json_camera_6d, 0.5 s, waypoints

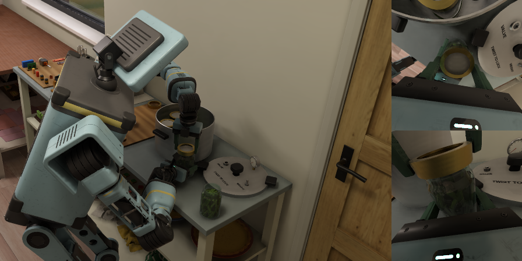R -39 143 1849, 50 -20 84, 85 32 -42, 75. L -39 73 1795, -7 87 49, 96 19 -21, 73. Base. Camera 1082, 7 -87 -49
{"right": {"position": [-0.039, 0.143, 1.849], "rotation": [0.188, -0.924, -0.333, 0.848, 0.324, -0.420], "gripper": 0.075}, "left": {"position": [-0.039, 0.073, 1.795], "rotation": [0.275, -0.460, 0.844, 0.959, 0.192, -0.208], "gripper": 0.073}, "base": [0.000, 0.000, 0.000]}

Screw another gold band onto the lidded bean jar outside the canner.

{"right": {"position": [-0.039, 0.143, 1.849], "rotation": [0.190, -0.924, -0.332, 0.848, 0.325, -0.418], "gripper": 0.070}, "left": {"position": [-0.041, 0.076, 1.800], "rotation": [0.882, -0.183, 0.434, 0.467, 0.462, -0.754], "gripper": 0.064}, "base": [0.000, 0.000, 0.000]}
